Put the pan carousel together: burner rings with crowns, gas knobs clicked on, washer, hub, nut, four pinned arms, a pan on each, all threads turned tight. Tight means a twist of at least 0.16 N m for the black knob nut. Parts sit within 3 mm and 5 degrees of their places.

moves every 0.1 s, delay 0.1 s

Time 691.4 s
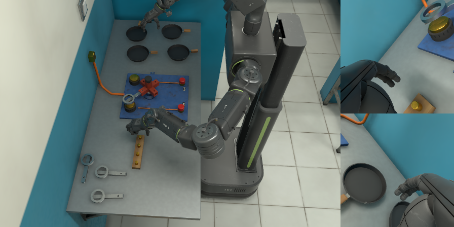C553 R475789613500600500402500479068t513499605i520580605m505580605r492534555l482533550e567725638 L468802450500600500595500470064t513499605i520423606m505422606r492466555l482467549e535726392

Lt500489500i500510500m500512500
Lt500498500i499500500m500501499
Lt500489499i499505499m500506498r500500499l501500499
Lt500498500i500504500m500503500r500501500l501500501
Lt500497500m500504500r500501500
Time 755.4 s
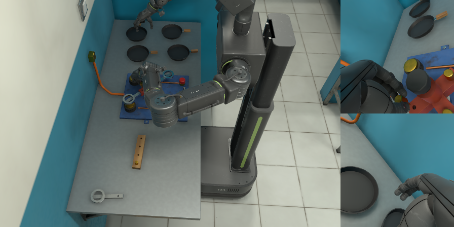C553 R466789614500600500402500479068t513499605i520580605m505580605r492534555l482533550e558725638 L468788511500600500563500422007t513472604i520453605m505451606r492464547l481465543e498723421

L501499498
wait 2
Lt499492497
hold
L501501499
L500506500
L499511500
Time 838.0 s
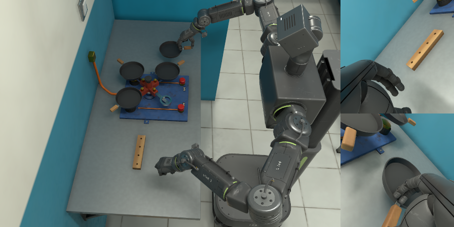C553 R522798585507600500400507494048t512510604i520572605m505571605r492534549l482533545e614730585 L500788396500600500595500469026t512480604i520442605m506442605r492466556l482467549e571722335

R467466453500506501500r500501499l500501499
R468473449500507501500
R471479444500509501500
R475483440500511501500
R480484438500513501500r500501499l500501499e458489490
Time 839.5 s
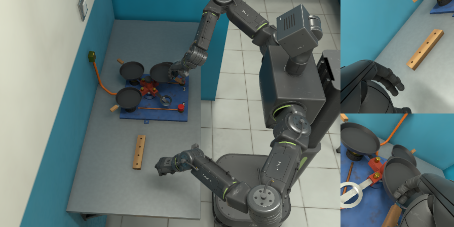C553 R512778505505600495419507559048t512510604i520572605m505571605r492535547l482535543e560707561 L500788396500600500595500469026t512480604i520442605m506442605r492466556l482467549e571721335

R526518462500517500500e471475437
R519514475500512500500e481484453
R511507488e491491473
hold
R502500501
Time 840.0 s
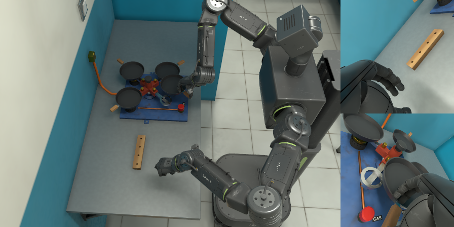C553 R521784492504600495433507574048t512510604i520572605m505571605r492535547l482535543e548695537 L500789395500600501595500469026t512480604i520442605m506442605r492466556l482467549e571721335

R501499501500500500500
hold
R496502493501500500500e495499487
R488506481502499501500e490495467
R480510471503498502500e486497453
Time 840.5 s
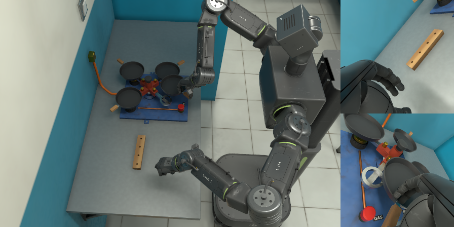C553 R520785490505600495433507574048t512510604i520572605m505571605r492535547l482535543e548695536 L500788396500600500595500469026t512480604i520442605m506442605r492466556l482467549e571721335

R476511465503497502500e485504452
R480512471e487510464
R489512483
R496510495
hold
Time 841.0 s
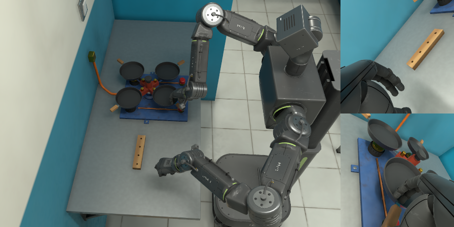C553 R512790479504600498431504572048t512510604i520572605m505571605r492535547l482535543e542697519 L500789395500600501595500469026t512480604i520442605m506442605r492466556l482467549e571721335

R501501501
hold
R502499500501500501500
R501499501
hold
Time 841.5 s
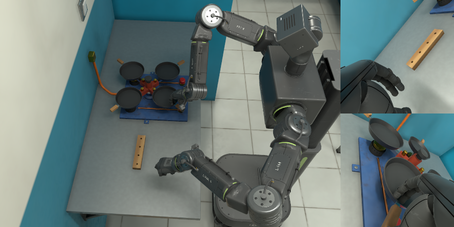C553 R511791479503600498431503572048t512510604i520572605m505571605r492535547l482535543e541698518 L500789395500600501595500469026t512480604i520442605m506442605r492466556l482467549e571721335

R501500502
R502501502
R502503501
R501506501
R501506501
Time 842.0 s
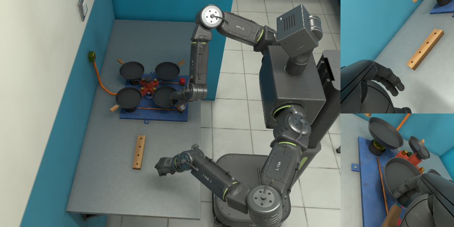C553 R512792479503600499431503572048t512510604i520572605m505571605r492535547l482535543e541698518 L500788396500600501595500469026t512480604i520442605m506442605r492466556l482467549e571721335

R501504501
R500502500500501501500
R497500497500503501500
R495499495500504501500
R493499494500505500500
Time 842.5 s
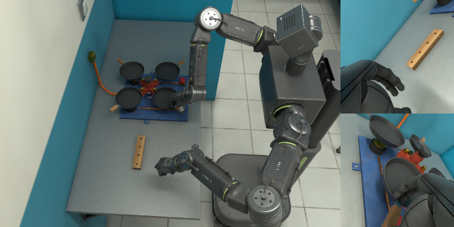C553 R511794478502600498432503573048t512510604i520572605m505570605r492535547l482535543e540700517 L500788396500600500595500469026t512480604i520442605m506442605r492466556l482467549e571721335

R494499495500505500500
hold
R501499501500500501500
R506499505500496501500
R507500506500495501500
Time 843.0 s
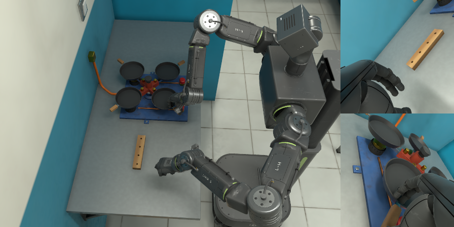C553 R509794477502600498435503576048t513510605i520572605m505570605r492535547l482535543e540702515 L500789395500600501595500469026t512480604i520442605m506442605r492466556l482467549e571721335

R505502505
R503503502
hold
R501500500
hold
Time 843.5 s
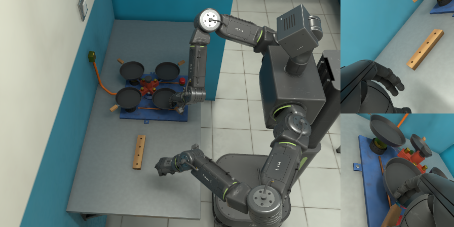C553 R510795478502600498433503574048t513510605i520572605m505570605r492535547l482535543e540701516 L500788395500600501595500469026t512480604i520442605m506442605r492466556l482467549e571721335

hold
R501500501t502530493i499485499m499485497r500501500
Rt500510499i500495500m500495499r500501500
Rt500499500i500501500m500501500r500499500
Rt500499500i500501500m500501500r500499500
Rt500499500i500502500m500502500
Rt500499500i500502500m500502500
Rt500495500i500506500m500506500r500500501l500500501
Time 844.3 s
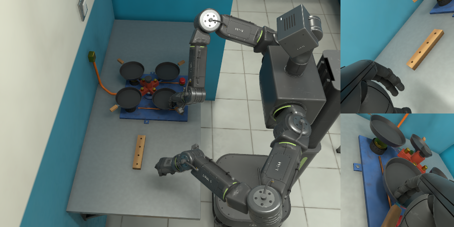C553 R510795478502600498433503574053t513507605i520573605m505572605r492535547l482535543e540702516 L500789395500600501595500469026t512480604i520442605m506442605r492466556l482467549e571721335

Rt500489499i500510500m500510500r500498502
Rt500488500i500511500m500511500r500499505l500499503
Rt500493500i500506500m500506500r500499504l501497504
Ri501500500m500501500l501498505
Ri500497500r500500502
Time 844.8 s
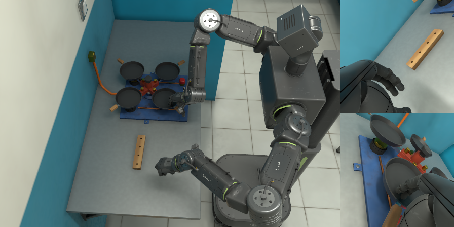C553 R510795478502600498433503574077t513495604i520586605m505584605r492534551l482534545e540702516 L500789395500600501595500469026t512480604i520442605m506442605r492466556l482467549e571721335

R501498502i500497500
R501488504500499500500r500500502l500500501
R501478509500497500500l500500501e508484512
R500476524500491500500r500500502l500500501e514478527
R500480541500485500500e519479542
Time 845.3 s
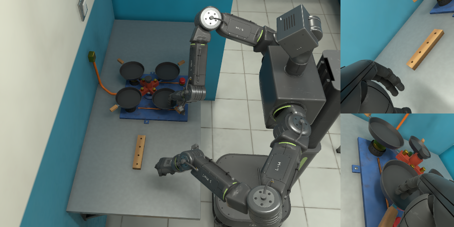C553 R510792479502600498432503573074t513496605i520582606m505583605r492534554l482532549e541699518 L500789395500600501595500469026t512480604i520442605m506442605r492466556l482467549e571721335

R499485555500479500500e526483560
R499487563500476500500e533497576
R499488565500474500500e542514589
R500488566501474501500e553528592
R500488566501474501500e563537586
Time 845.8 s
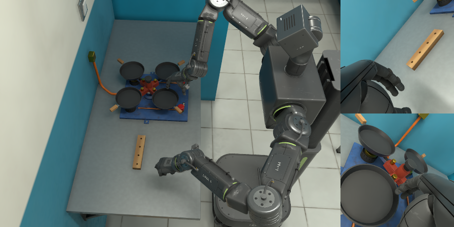C553 R509785501503600499412503548074t513496605i520582606m505583605r492534555l482532550e554694546 L500788396500600501595500469026t512480604i520442605m506442605r492466556l482467549e571721335

R500488566501474502500e571542575
R500488566500474501500e573547561
R500488567500474501500e571547546
R499488568500474501500e564543532
R499488568501474502500e553535520
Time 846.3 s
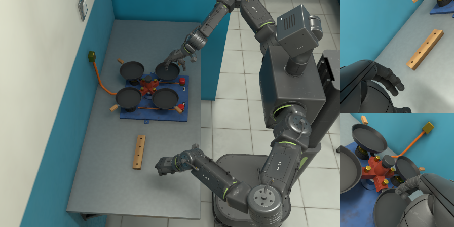C553 R509779530502600499400502510074t513496605i520582606m505583605r492534555l482532550e584713579 L500788396500600501595500469026t512480604i520442605m506442605r492466556l482467549e571721335

R499488567501474502500
R499488564501475501500
R499489555501478501500
R500491543500482501500
R500494526500489501500
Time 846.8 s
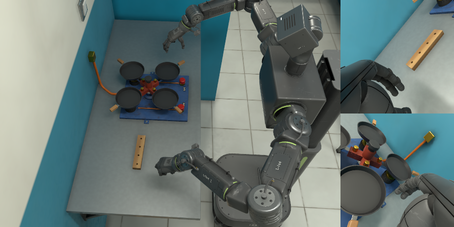C553 R508774560501600500404500472074t513496605i520582606m505583605r492534555l482532550e601723584 L500788396500600500595500469026t512480604i520442605m506442605r492466556l482467549e571721335

hold
R501498502501498501500
hold
hold
R505506492501495499500t500503500i500498500m500497500
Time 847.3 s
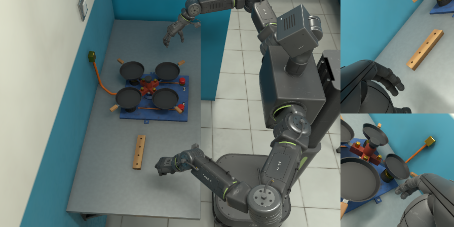C553 R507773566499600500407499462074t513496605i520582606m505583605r492534555l482532550e602724585 L500788396500600500595500469026t512480604i520442605m506442605r492466556l482467549e571721335

R510514484501489497500t500505501m500498500
R515521475502483496500t500517501i500493501m500492500r500500499l500501499
R517524471502481496500t499502500i500499500m500499500r500500501l500500501
R515521473502483497500t500513500i500493501m500493500r500500499l500500499
R512517479502486497500t500492499i500502499m500503500r500500501l500500501
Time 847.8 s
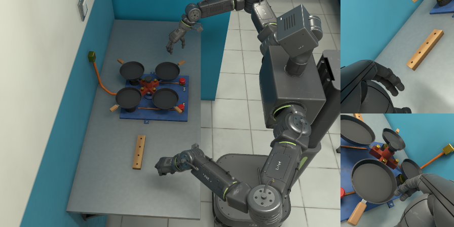C553 R512779559503600502415504447058t513507606i520577606m505577605r492534555l482533549e601724585 L500788396500600500595500469026t512480604i520442605m506442605r492466556l482467549e571721335

R508510487
Rm500504500
R502501498500499500500
hold
hold
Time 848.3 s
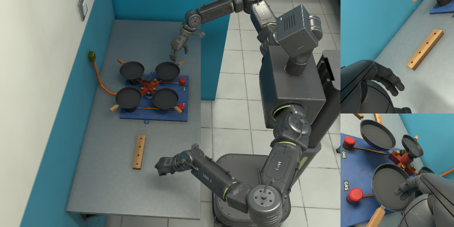C553 R515784554505600504423507437068t513499605i520579605m505580605r492534556l482533550e600725584 L500788396500600500595500469026t512480604i520442605m506442605r492466556l482467549e571721335

R502507498
R502516496
R502521495
R501521496
R501518498
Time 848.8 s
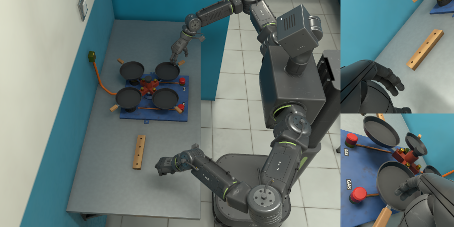C553 R515790553505600505423507437068t513499605i520579605m505580605r492534556l482533550e599725584 L500788396500600500595500469026t512480604i520442605m506442605r492466556l482467549e571721335

R502515499
R502510500
hold
hold
hold
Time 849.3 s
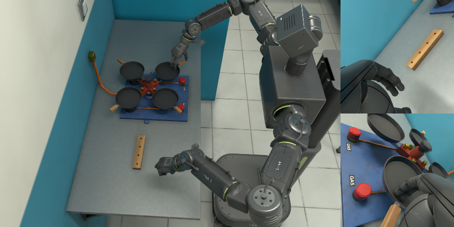C553 R515795552505600504423507437068t513499605i520579605m505580605r492534556l482533550e598726584 L500788396500600500595500469026t512480604i520442605m506442605r492466556l482467549e571721335

hold
Rt500505500i500494500m500495500
Rt500510500i500488500m500489500
Rt500511500i500487500m500488500
Rt500511500i500489500m500488500
Rt500499500i500499500m500499500
Rt500514499i499494499m500494498r500500499l500500499
Rt501529495i499487498m500488496r500500497l501500498
Rt503539490i499481497m499482495
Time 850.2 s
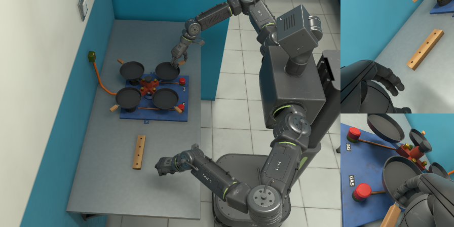C553 R515795552505600504423507437052t513506605i520570605m505570606r492534556l482533550e598726584 L500788396500600500595500469026t512480604i520442605m506442605r492466556l482467549e571721335

Ri499481497l501500498
Rt503538489i499479496m499480494r500500498l500500498
Rr500500498
Rm499480495r500500498l500500498
hold
Rr500500498l501501498
R501498499
R501497499
